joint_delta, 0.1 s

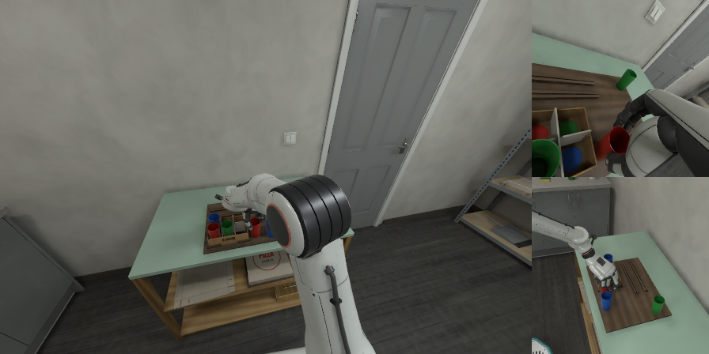R joints -21 22 106 -63 51 82, 658 120 105, 0 0 -100, 77 -64 1, 47, tips 21 33 176, 34 101 178, 9 101 178, -14 57 92, -30 56 83. Torso joints 502. Camera 30 146 770, 84 -11 -54, -13 -99 0

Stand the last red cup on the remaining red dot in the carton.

R500495498504505491485t500508498i500496500m500496499r500500496l501501496
